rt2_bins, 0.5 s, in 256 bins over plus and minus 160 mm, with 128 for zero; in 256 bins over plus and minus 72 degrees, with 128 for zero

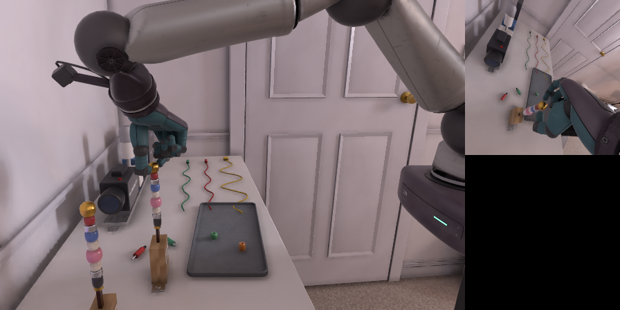R 645 47 215, 0 0 -100, -28 -96 0, 15, tips 18 25 107, 17 68 108, 7 43 69, -10 40 61, -22 41 54. Base. Camera 507 572 401, 1 -96 -28, -100 -1 0

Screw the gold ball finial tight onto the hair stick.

0 129 125 128 128 129 228 215 128 128 128 128 128 128 128 128 130 128 128 130 128 126 131 128 128 128
